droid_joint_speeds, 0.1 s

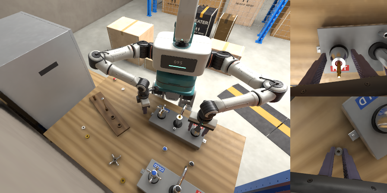R joints 103 45 -113 131 -91 73 146, 322 -162 18, -1 0 -100, 88 48 0, 21. L joints 101 42 -102 108 -80 86 -127, 415 182 67, -7 3 -100, -20 -98 -1, 68. Torso joints 341. Base. Camera 859 17 870, -60 -19 -78, -27 96 -3

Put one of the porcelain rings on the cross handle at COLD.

[0.33, -0.08, 0.17, -0.02, 0.47, 0.14, -0.07, 0.92, 0.00, 0.00, 0.00, -0.01, 0.00, 0.00, -0.01, 0.47, -0.002, 0.000, 0.000, 0.00]
